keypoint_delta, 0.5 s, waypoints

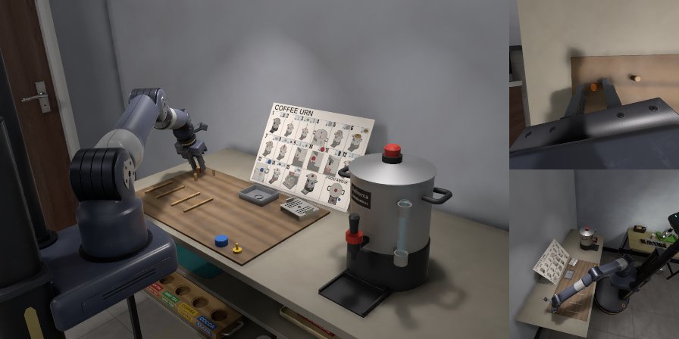R -255 647 1647, 18 94 30, 87 -1 -50, 32. Base. Camera 1460, -2 38 93, 100 6 0

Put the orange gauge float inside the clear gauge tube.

R500500500510500496493500506 B500500500
